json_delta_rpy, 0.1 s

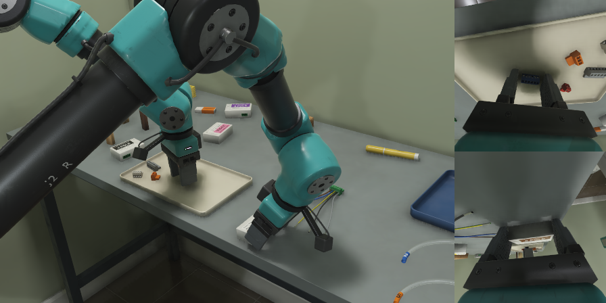R 587 -324 802, 3 50 -87, -100 5 0, 74. L 659 -49 806, 1 0 -100, 40 92 0, 42. Camera -93 -788 1405, 69 56 -46, 59 -80 -8

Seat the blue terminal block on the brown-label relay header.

{"right": {"grip": 0.68}, "left": {"position": {"x": -1.6, "y": 1.2, "z": -1.0}}}
